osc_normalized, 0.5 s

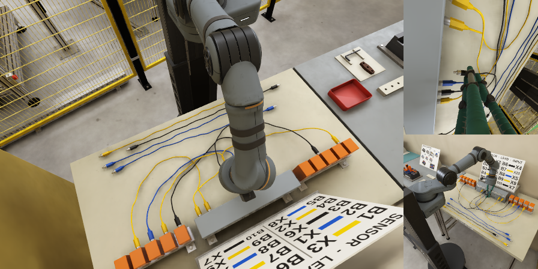R 563 -174 936, -26 1 -96, -52 -84 14, 19. Base. Camera 729 -322 1683, -42 17 -89, 44 90 -4

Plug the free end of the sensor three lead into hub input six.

[0.063, 0.001, -0.005, 0.018, 0.005, 0.029, 0.84, 0.000, 0.000, 0.000]
